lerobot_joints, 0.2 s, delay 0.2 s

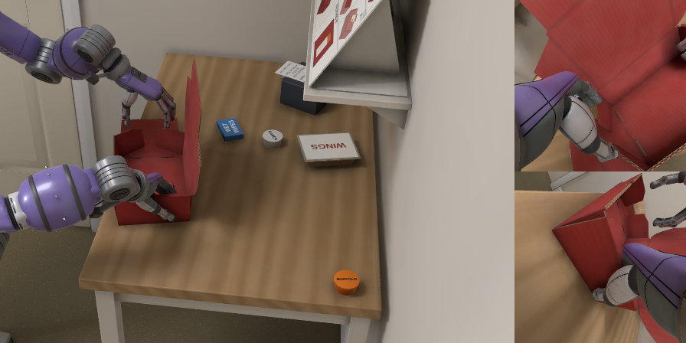R joints 77 28 -44 76 72 -60 -94, 645 -97 805, 61 3 -79, -22 97 -13, 5, tips 16 45 123, 21 65 124, 4 65 124, -12 63 121. L joints 65 24 -31 114 16 -101 41, 549 138 879, 2 0 -100, -99 -11 -2, 77, tips 15 -1 124, 21 -93 125, 4 -93 125, -12 -94 122. Torso joints 378. Base. Camera 897 -1270 1892, -5 78 -63, 99 9 4
{"right_j1.pos": 76.9, "right_j2.pos": 27.7, "right_j3.pos": -43.7, "right_j4.pos": 75.5, "right_j5.pos": 72.3, "right_j6.pos": -60.4, "right_j7.pos": -94.2, "right_grip.pos": 5, "right_thumb_x.pos": 15.6, "right_thumb_y.pos": 45.4, "right_thumb_z.pos": 123.3, "right_index_x.pos": 20.9, "right_index_y.pos": 65.4, "right_index_z.pos": 124.5, "right_middle_x.pos": 4.4, "right_middle_y.pos": 64.7, "right_middle_z.pos": 124.0, "right_ring_x.pos": -12.5, "right_ring_y.pos": 63.1, "right_ring_z.pos": 121.0, "left_j1.pos": 65.1, "left_j2.pos": 24.3, "left_j3.pos": -30.9, "left_j4.pos": 114.4, "left_j5.pos": 16.1, "left_j6.pos": -100.6, "left_j7.pos": 41.4, "left_grip.pos": 80, "left_thumb_x.pos": 14.9, "left_thumb_y.pos": -0.9, "left_thumb_z.pos": 124.2, "left_index_x.pos": 20.9, "left_index_y.pos": -92.6, "left_index_z.pos": 125.2, "left_middle_x.pos": 4.1, "left_middle_y.pos": -93.0, "left_middle_z.pos": 125.1, "left_ring_x.pos": -12.4, "left_ring_y.pos": -93.6, "left_ring_z.pos": 121.8, "t1.pos": 378.2, "forward.pos": 0.0, "left.pos": 0.0, "turn_left.pos": 0.0}

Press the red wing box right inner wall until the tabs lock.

{"right_j1.pos": 76.9, "right_j2.pos": 27.6, "right_j3.pos": -43.7, "right_j4.pos": 75.3, "right_j5.pos": 72.3, "right_j6.pos": -60.5, "right_j7.pos": -94.2, "right_grip.pos": 0, "right_thumb_x.pos": 16.6, "right_thumb_y.pos": 60.6, "right_thumb_z.pos": 116.4, "right_index_x.pos": 20.1, "right_index_y.pos": 57.2, "right_index_z.pos": 122.4, "right_middle_x.pos": 4.4, "right_middle_y.pos": 61.1, "right_middle_z.pos": 123.0, "right_ring_x.pos": -12.3, "right_ring_y.pos": 60.8, "right_ring_z.pos": 120.6, "left_j1.pos": 63.4, "left_j2.pos": 24.6, "left_j3.pos": -31.2, "left_j4.pos": 113.6, "left_j5.pos": 15.4, "left_j6.pos": -98.3, "left_j7.pos": 41.5, "left_grip.pos": 81, "left_thumb_x.pos": 15.1, "left_thumb_y.pos": -0.3, "left_thumb_z.pos": 124.2, "left_index_x.pos": 20.8, "left_index_y.pos": -92.4, "left_index_z.pos": 125.2, "left_middle_x.pos": 4.1, "left_middle_y.pos": -92.8, "left_middle_z.pos": 125.1, "left_ring_x.pos": -12.4, "left_ring_y.pos": -94.0, "left_ring_z.pos": 121.7, "t1.pos": 378.2, "forward.pos": 0.0, "left.pos": 0.0, "turn_left.pos": 0.0}
